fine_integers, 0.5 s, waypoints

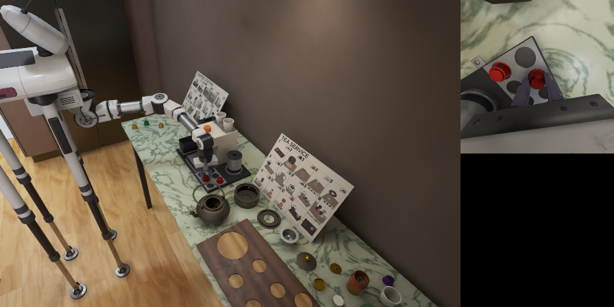R 647 -466 44, 0 0 -100, -96 28 0, 29. Base. Camera 184 -1313 964, 46 64 -62, 83 -55 4
64693,-46561,4411,-18790,25130,-22,2920,0,0,0

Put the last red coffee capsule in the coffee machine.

64684,-46555,3959,-18791,25127,-38,4420,7,-17,0
